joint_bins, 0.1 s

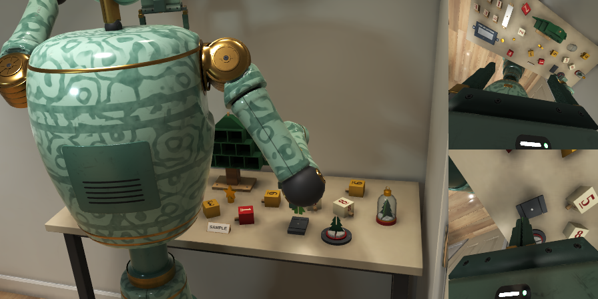R joints -30 27 15 124 69 -114 -24, 206 -385 896, 2 1 -100, 91 -41 2, 1. L joints 128 1 -99 73 164 -114 108, 410 -42 1358, 0 0 -100, 0 -100 0, 110. Torso joints 474. Base. Camera -1073 -317 1633, 91 8 -40, 5 -99 -8

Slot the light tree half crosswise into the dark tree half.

128 126 135 127 133 123 148 1 128 128 128 128 128 128 128 255 128 128 128 128
